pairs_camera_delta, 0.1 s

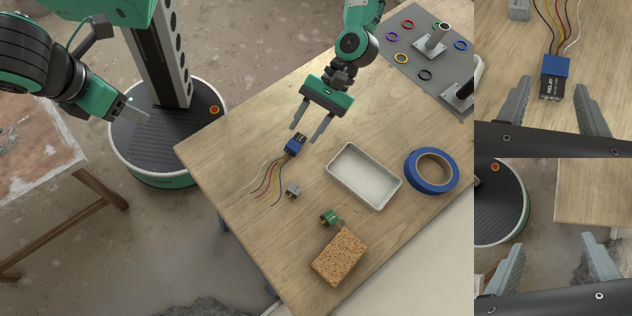R -197 -91 557, 32 15 94, 77 53 -35, 62. L 158 -63 721, -44 80 41, -79 -56 26, 47. Camera 1526, 0 -41 -91

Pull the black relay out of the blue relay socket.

R: position x=+0 y=+0 z=+0 | L: position x=-1 y=+9 z=+15 rotation rx=+0.0 ry=+0.1 rz=+0.0
